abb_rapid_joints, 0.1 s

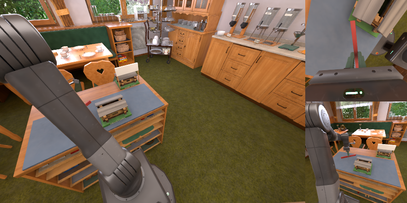R joints -23 31 83 -1 74 80, 510 118 920, -11 -6 -99, -83 -54 13, 11. Torso joints 357. Base. Camera -99 -43 1402, 61 -38 -70, -53 -85 0
MoveAbsJ [-23.2,30.8,82.9,-0.9,73.7,80.2], vmax, fine, tool0;
g_MoveTo 10.8;
Set_torso [356.5];
Set_base [0.0,0.0,0.0];

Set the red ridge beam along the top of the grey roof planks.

MoveAbsJ [-17.5,29.3,82.9,-0.8,76.5,83.7], vmax, fine, tool0;
g_MoveTo 6.7;
Set_base [-0.1,0.1,0.0];
